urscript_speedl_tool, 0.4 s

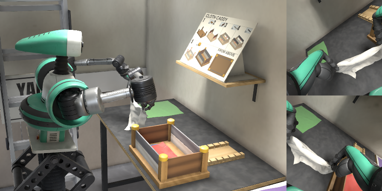R 20 672 1686, -19 98 4, 90 16 40, 0, tips 13 40 121, 23 45 124, 4 50 122, -10 43 56, -22 42 51. L -52 670 1856, -11 98 -17, -92 -17 -36, 0, tips 12 -47 119, 22 -41 122, 6 -59 122, -10 -43 56, -22 -42 51. Base. Camera 1660, 1 34 94, 100 -2 0

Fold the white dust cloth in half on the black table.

speedl(in_tool([-0.004, 0.064, 0.025, -0.09, 0.00, 0.01]), a=5) # right
rq_move(255) # right
set_thumb([0.000, 0.000, 0.000]) # right
set_index([0.000, 0.000, 0.000]) # right
set_middle([0.000, 0.000, 0.000]) # right
set_ring([0.000, 0.000, 0.000]) # right
set_little([0.000, 0.000, 0.000]) # right
speedl(in_tool([-0.005, -0.064, 0.027, 0.10, 0.01, 0.00]), a=5) # left
rq_move(255) # left
set_thumb([0.000, 0.000, 0.000]) # left
set_index([0.000, 0.000, 0.000]) # left
set_middle([0.000, 0.000, 0.000]) # left
set_ring([0.000, 0.000, 0.000]) # left
set_little([0.000, 0.000, 0.000]) # left
set_base([0.000, 0.000, 0.000])
